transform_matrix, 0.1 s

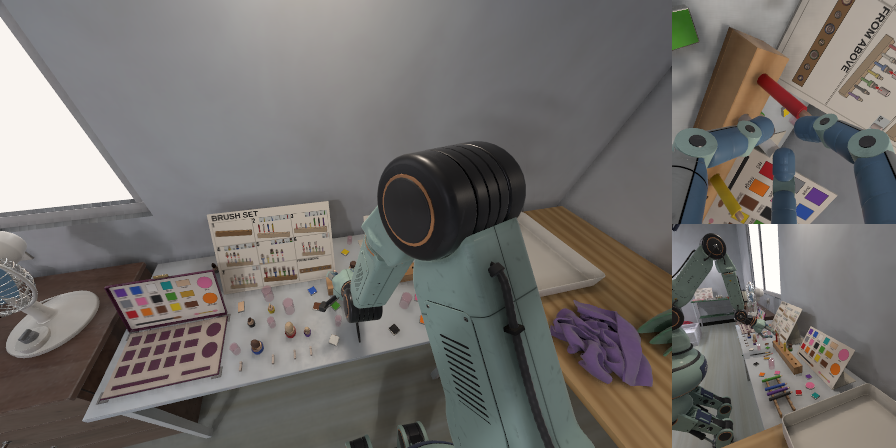R 483 90 98, 76 2 -65, 65 -3 76, 19, tips 0 -18 147, 15 9 147, -15 9 147. Base. Camera 56 194 730, 73 -15 -67, -20 -98 0
matrix: 0.008 0.654 0.757 0.483 0.999 -0.030 0.015 0.090 0.033 0.756 -0.654 0.098; gripper: 0.019; thumb: 0.000 -0.018 0.147; index: 0.015 0.009 0.147; middle: -0.015 0.009 0.147
base: 0.000 0.000 0.000

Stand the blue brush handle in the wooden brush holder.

matrix: 0.016 0.769 0.639 0.471 1.000 -0.022 0.000 0.044 0.014 0.639 -0.769 0.105; thumb: 0.000 -0.017 0.147
